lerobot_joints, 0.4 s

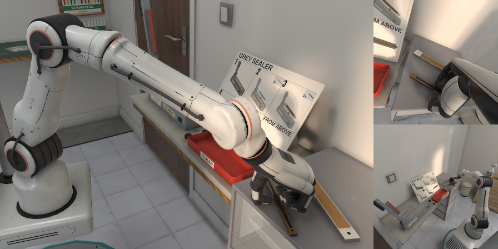R joints 40 21 91 21 47 -59, 633 -337 58, 3 10 -99, 98 -20 1, 11, tips 24 43 155, 25 90 157, 9 61 105, -14 57 93, -31 55 84. Torso joints 349. Base. Camera 255 -848 592, 25 85 -47, 96 -28 0
{"j1.pos": 39.6, "j2.pos": 21.0, "j3.pos": 91.3, "j4.pos": 21.3, "j5.pos": 46.9, "j6.pos": -58.9, "grip.pos": 8, "thumb_x.pos": 24.2, "thumb_y.pos": 43.3, "thumb_z.pos": 154.7, "index_x.pos": 24.5, "index_y.pos": 90.1, "index_z.pos": 157.0, "middle_x.pos": 9.1, "middle_y.pos": 61.5, "middle_z.pos": 104.9, "ring_x.pos": -13.9, "ring_y.pos": 56.8, "ring_z.pos": 93.3, "little_x.pos": -30.6, "little_y.pos": 55.5, "little_z.pos": 84.2, "t1.pos": 348.7, "forward.pos": 0.0, "left.pos": 0.0, "turn_left.pos": 0.0}

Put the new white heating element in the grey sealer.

{"j1.pos": 38.5, "j2.pos": 17.8, "j3.pos": 90.0, "j4.pos": 16.8, "j5.pos": 50.9, "j6.pos": -55.1, "grip.pos": 8, "thumb_x.pos": 24.1, "thumb_y.pos": 43.4, "thumb_z.pos": 154.7, "index_x.pos": 24.3, "index_y.pos": 89.9, "index_z.pos": 157.0, "middle_x.pos": 9.0, "middle_y.pos": 61.8, "middle_z.pos": 104.8, "ring_x.pos": -14.0, "ring_y.pos": 56.9, "ring_z.pos": 93.5, "little_x.pos": -30.3, "little_y.pos": 55.4, "little_z.pos": 84.0, "t1.pos": 348.7, "forward.pos": 0.0, "left.pos": 0.0, "turn_left.pos": 0.0}
